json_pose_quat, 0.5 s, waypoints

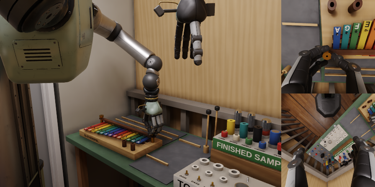R 410 -32 466, 0 0 -100, 0 100 0, 126, tips 0 -75 145, 23 74 147, 0 74 147, -23 74 147. L 338 392 85, 0 0 -100, -63 78 0, 18, tips 0 16 144, 23 -6 143, 0 -20 147, -23 -6 143. Base. Camera 251 -706 531, 3 97 -24, 100 -4 -3
{"right": {"position": [0.410, -0.032, 0.466], "rotation": [0.001, 0.000, -1.000, 0.001], "gripper": 0.126, "thumb": [0.000, -0.075, 0.145], "index": [0.023, 0.074, 0.147], "middle": [0.000, 0.074, 0.147], "ring": [-0.023, 0.074, 0.147]}, "left": {"position": [0.338, 0.392, 0.085], "rotation": [0.001, -0.333, 0.943, 0.000], "gripper": 0.018, "thumb": [0.000, 0.016, 0.144], "index": [0.023, -0.006, 0.143], "middle": [0.000, -0.020, 0.147], "ring": [-0.023, -0.006, 0.143]}, "base": [0.000, 0.000, 0.000]}

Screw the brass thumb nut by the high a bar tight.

{"right": {"position": [0.410, -0.033, 0.466], "rotation": [0.001, 0.000, -1.000, 0.000]}, "left": {"position": [0.339, 0.390, 0.086], "rotation": [0.001, 0.190, 0.982, -0.001], "gripper": 0.004, "thumb": [0.000, 0.003, 0.139], "index": [0.023, -0.009, 0.144], "middle": [0.000, -0.005, 0.142], "ring": [-0.023, -0.008, 0.144]}}
